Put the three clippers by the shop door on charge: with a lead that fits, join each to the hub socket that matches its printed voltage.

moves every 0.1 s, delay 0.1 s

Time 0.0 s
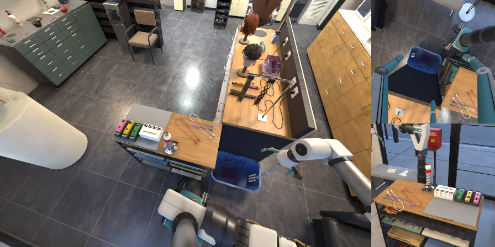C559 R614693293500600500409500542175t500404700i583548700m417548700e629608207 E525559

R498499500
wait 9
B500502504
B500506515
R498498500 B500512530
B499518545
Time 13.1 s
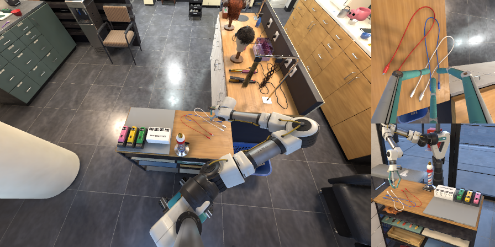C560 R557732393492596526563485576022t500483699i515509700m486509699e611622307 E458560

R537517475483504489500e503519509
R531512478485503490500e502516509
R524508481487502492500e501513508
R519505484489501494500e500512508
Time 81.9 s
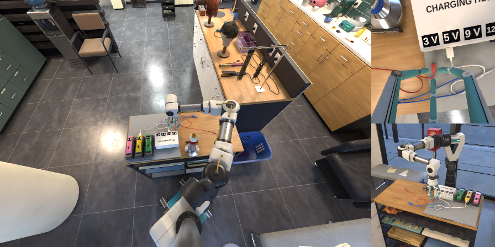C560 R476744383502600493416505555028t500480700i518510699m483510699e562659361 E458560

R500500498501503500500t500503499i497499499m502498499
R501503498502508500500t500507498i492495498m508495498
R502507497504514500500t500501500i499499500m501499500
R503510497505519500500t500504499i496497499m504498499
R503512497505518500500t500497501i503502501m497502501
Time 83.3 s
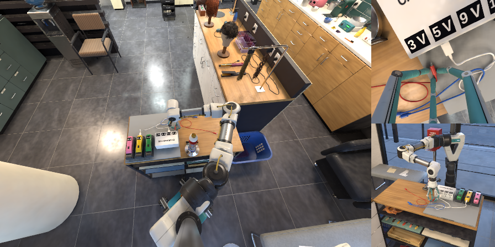C560 R476751383500600500434500575024t500482699i516509699m485509699e563662360 E458560

Ri496498500m503498500
Rt500506500i496498501m503498501
Ri496498500m504498500
Rt500507499i495498500m505498500
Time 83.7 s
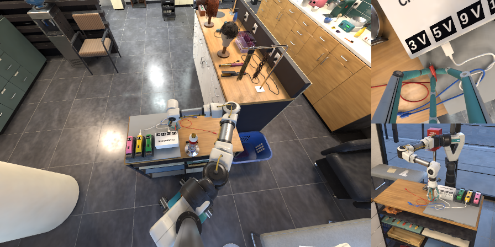C560 R476750384501600500434500575016t500485700i512506700m488506700e563662360 E458560

Rt500501500i500501500m506498500
Rt500506498i494497498m506498498
R500501499t500512496i485493495m513493495
Rt500518493i478489490m520489490
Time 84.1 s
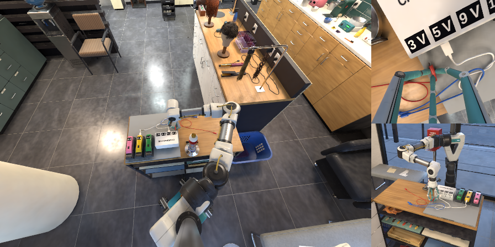C560 R476751384500600500434500575011t500488700i512506700m491504699e563662360 E458560

Rt500517493i477488490m519491491
Rt500515494
hold
R501501499
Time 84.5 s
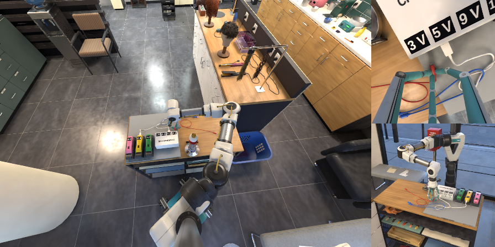C560 R476751383500600500434500575005t500491698i512506699m495500697e564662360 E458560

hold
R500502500
hold
hold
R501503499
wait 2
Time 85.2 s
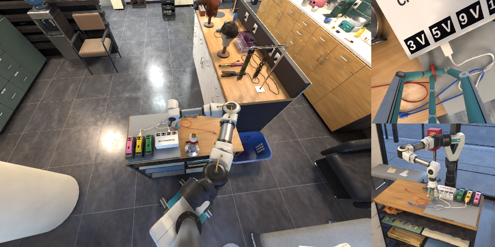C560 R476751384500600500434500575005t500491698i511506699m495500697e564662360 E458560

hold
R501503500500500502500
R502503500500500505500
R503503499500500507500
R503503499500500507500
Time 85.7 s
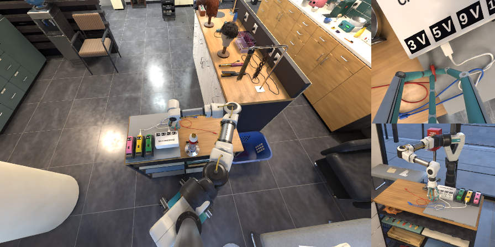C560 R476751384496600500434497575005t500491698i512506699m495500697e567662359 E458560

R502502499500500505500
hold
R500500499
R500498499500500501500i479485491
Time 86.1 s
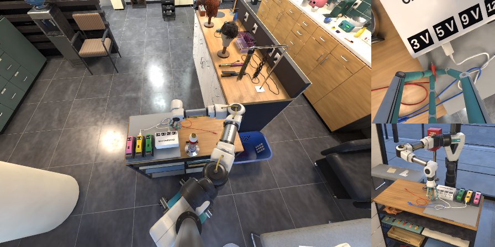C560 R476751384491600500435494576005t500492698i511507699m495500697e570662358 E458560

R501493499500500503500
R502488499500500505500
R502482498501500508500
R502479499501500509500
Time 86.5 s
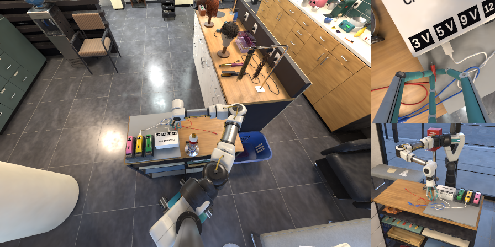C560 R477749383487599500435491576005t500492698i511507700m495500697e574661355 E458560

R502481499501500509500
R502485499500500507500i479484490m516495493
R501491498
hold
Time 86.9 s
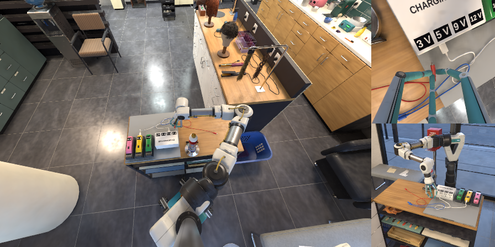C560 R477743384477597501436484576005t500492698i511507700m495500697e579660352 E458560

hold
R500498499
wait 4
R500500499
Ri479483490
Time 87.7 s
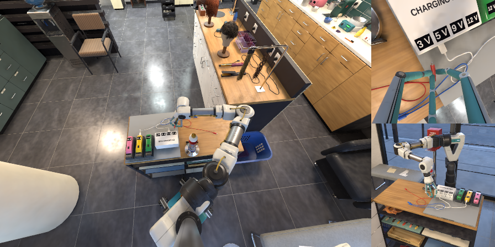C560 R477742383476597500436484576005t500492698i511507700m495500697e579660352 E458560

hold
hold
Rm517496494
hold
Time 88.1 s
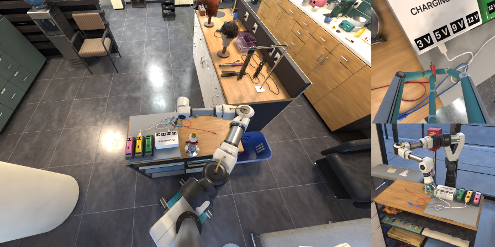C560 R477743383477597500436484576005t500492698i512507700m495500697e579660352 E458560

R500498498500499501500
R501499498500497503500
R501499497500494506500
R501500496500490510500
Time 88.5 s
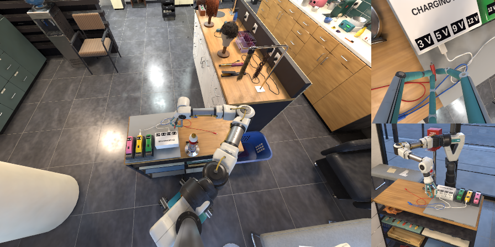C560 R477743383474596500435482574005t500492698i512506700m496500697e581660351 E458560

R500500495500486514500
R500501494501484516500
R499502492501485516500
R498502491501488514500
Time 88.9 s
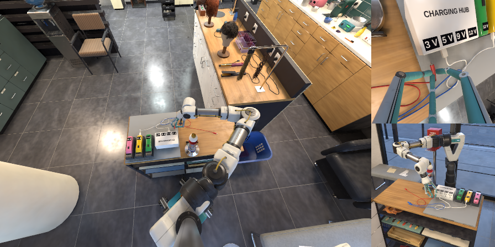C560 R475743381458591494427470561005t500492698i512506700m496500697e587659347 E458560

R498501491501492510500
R498501492501495506500
R499500493t500513496i478484489
hold
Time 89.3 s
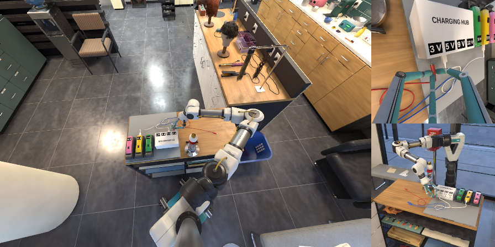C560 R474744379450586491426463555005t500492698i512506700m496500697e590659344 E458560

hold
hold
R500499497500501499500
R500499495499503499500
R500500493499504499500
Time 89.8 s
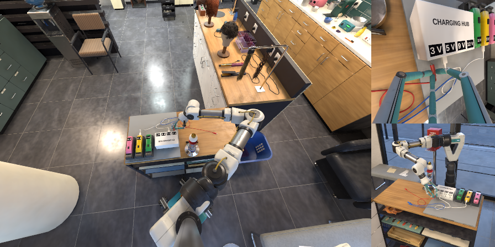C560 R474744378451587492426463556005t500492698i512506700m496500697e590659344 E458560

R500500492499504499500
R500499491
R500499492
R501499493
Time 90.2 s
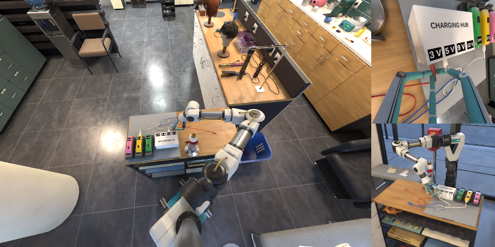C560 R474744376451587493428464559005t500492698i512506700m496500697e591659344 E458560

R501499494
hold
hold
hold
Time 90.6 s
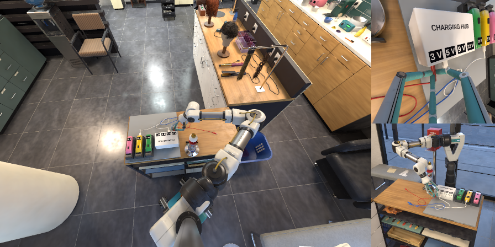C560 R475744375451587493428464559004t500493698i512507700m496501698e591659343 E458560

hold
R500499495499499500500
R500499495498499500500
R499499494496498499500
R499499492495497499500
R499499491494496499500t500511496i478481489
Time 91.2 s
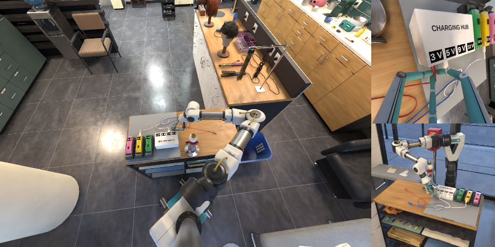C560 R475744374451587490427466559005t500493698i511508700m495502698e590659343 E458560

R499499490494496499500
R499499490495496499500
R499499489496497499500
R499498489497498500500t500509497m518492492
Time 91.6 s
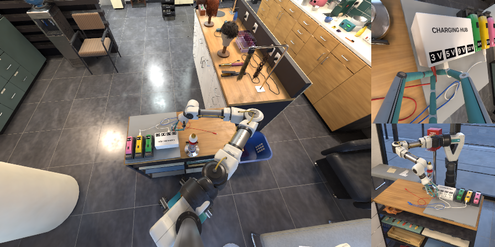C560 R475744373453587483425470558005t500494698i510509700m494503698e589659344 E458560

hold
hold
Rt500508497i480478488
hold
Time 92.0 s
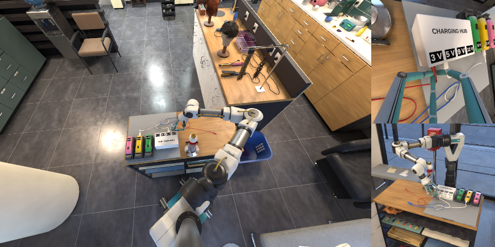C561 R474744372452586482424470558005t500495698i510510700m493504698e588659344 E458560

hold
R500500489
R501500488
R501500487
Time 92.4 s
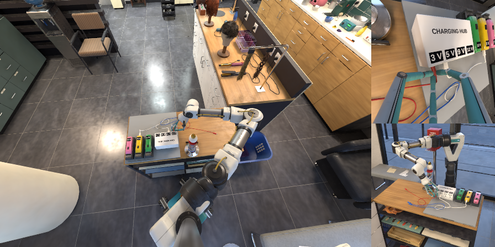C561 R474744372452586482424470558005t500495697i510510700m493504698e589659343 E458560

R501500486t500511496i479484490m518490492
hold
hold
R499499488
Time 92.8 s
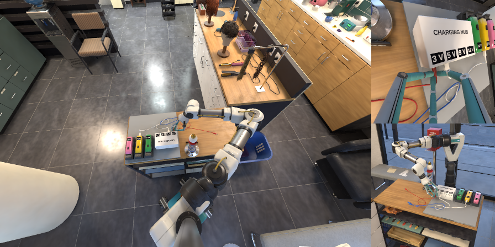C561 R475744371452586482424470558006t500497697i508513700m492505699e589659343 E458560

hold
hold
hold
R498499487
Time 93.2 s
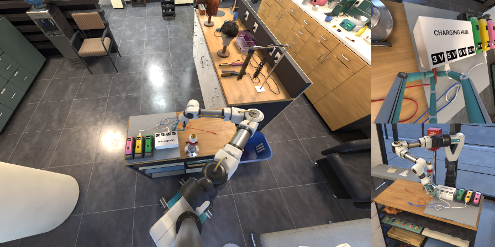C561 R475744371452586482424470558006t500497697i507513700m491505699e589659343 E458560

R498499486
R498498485
R497498485
hold
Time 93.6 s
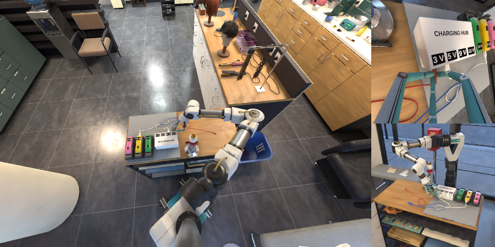C561 R475744370453586482424471558005t500497697i504515699m493500698e589659342 E458560

Rt500508496i486478491
Ri490479493
R497500492
hold
R498500494t500505498i495491497m509497496
R498500497t500500501i499500500m500500501
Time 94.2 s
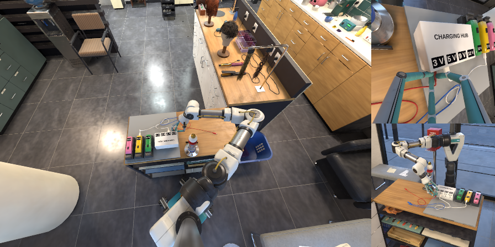C560 R475744370453586482424470558005t500495697i502514698m493499698e589659343 E458560

R499500499t500499500i501500500m499500500
Rt500498500i502500500m499501500
R499500500499500499500t500497500i502500500m499501499
R498500501498500499500t500497500i503500500m499502499
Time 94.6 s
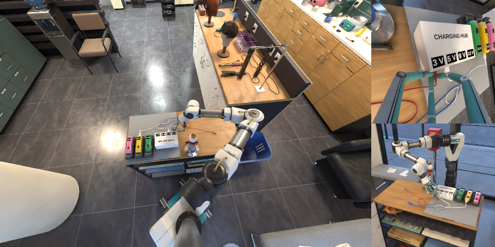C560 R475744371453586481424471558009t500494696i503516698m490499698e589659344 E458560

R498500502498501499500t500495501i504501500m498502500
R498500504497501499500t500495501m497502501
R498500505497501499500
R498500504497501500500t500501500i499500500m499501500
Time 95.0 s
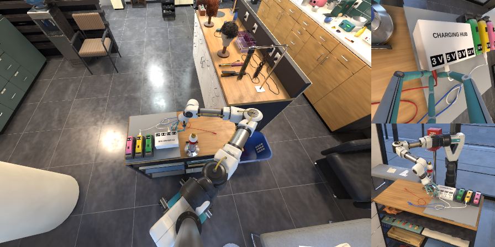C560 R475744372454586479424474559016t500488697i507517698m488501698e587659346 E458560

R498500503
R499499501499501500500t500501500i501498500m499502500
Rt500499500
Rm499502500
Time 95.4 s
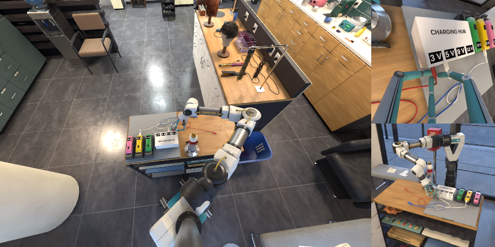C560 R475745373454586477424475561015t500489697i507516698m487503698e587660347 E458560

hold
hold
R500499499t500495501i506498501m497504501
R500499500t500494502i507497502m497505501
R500499501t500494502i507497502
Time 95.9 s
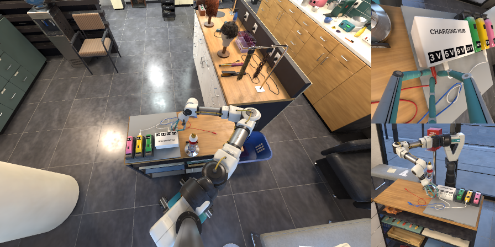C560 R475745374454586477425475561022t500484699i513513699m485507699e587660347 E458560

R499499501i504498501m498503501
R499499501
Ri501499500m497503501
Rm497504501
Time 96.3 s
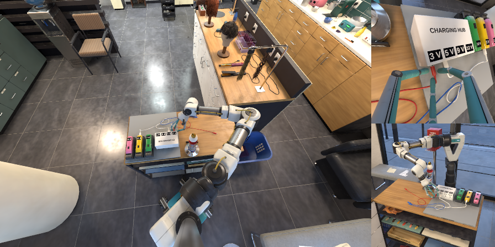C560 R475745374454586477425475561025t500481700i517510700m485508699e586660347 E458560

Rm496504501
hold
Rt500503500i497498500m501500501
Rt500505500i495497500m503498501
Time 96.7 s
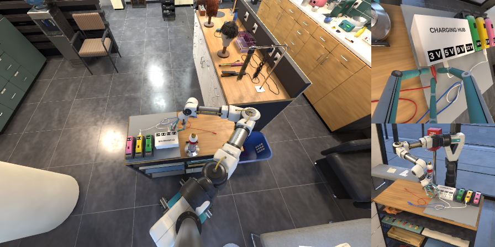C560 R475745375454586477425475561024t500482700i516510700m485509699e586660347 E458560

Rt500505500i495497500m504498500
Rt500505500i495497500m505497500
Rt500505500i499499500m505497500
Rt500505500i500500499m506498500
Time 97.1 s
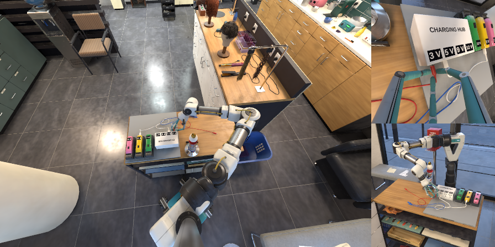C560 R475745375454586477425475561013t500488700i513508701m489505700e586660347 E458560

Rt500501500m507497499
Ri499499499m507497499
Rm506497499
Rm502500499
Rt500507498i491495497m509496496
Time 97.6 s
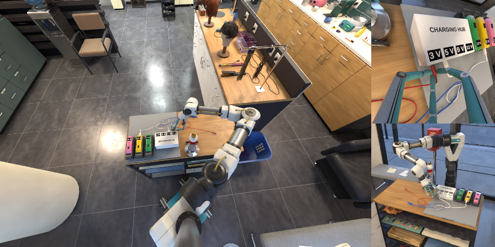C560 R475745375454586477425475561010t500489700i514508700m494502700e586660347 E458560

Rt500513495i483490493m517492492
Rt500517493i478487490m523488489
Rt500515494
Rt500514495i478487491
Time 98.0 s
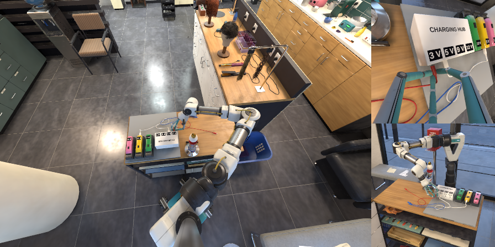C560 R475745375454586477425475561005t500493698i513508699m495502699e586660347 E458560

R500498497t500513495m521489490
hold
hold
Rt500521491i469482485m531484483
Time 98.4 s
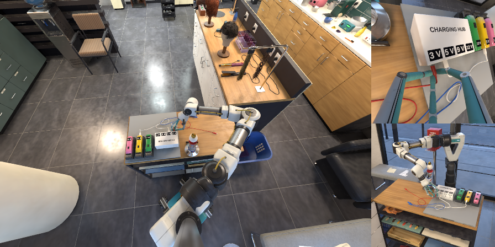C560 R475745374454586477425475561005t500493698i513508699m495502699e586660347 E458560

R500499495t500525488i463479480m536481478
R500499493t500526488i463478480m536481478
R500499491
R500499490t500524489i463476479m537481478
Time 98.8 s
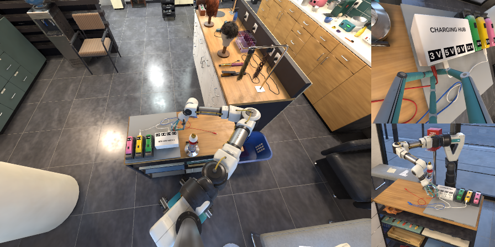C560 R475745373454586478425475561002t500496697i511510699m496502699e587660346 E458560

R500499490t500524489i466474480m535480478
R500499489
R499499488
R499499488t500522491i467471480
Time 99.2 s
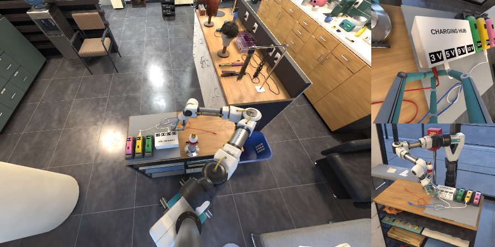C560 R475745372453586478425475561002t500498696i509512699m497503699e587659345 E458560

hold
Rt500522490i474477483
hold
Rt500497504i508497503m502497501
hold
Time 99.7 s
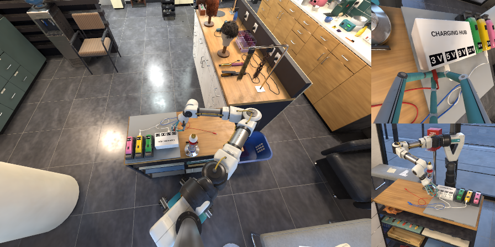C560 R475745371454586478425475561000t500498696i502509697m497503699e587659345 E458560

Rt500500502m504497500
R500499498t500505500m506496499
R499500499t500506500
R498501500m505495498
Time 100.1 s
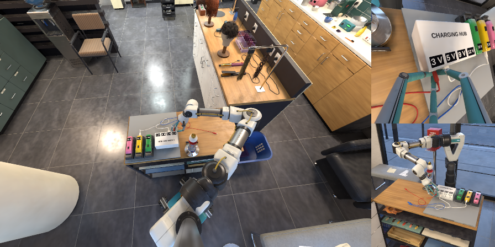C560 R475745371454586477425475561002t500496700i510508700m496504702e587659346 E458560

R498502500t500513494i484489493m519487490
R498503500t500524488i470481485m532479481
R499502500t500524488m532478481
Rt500515494i484490493m522483488
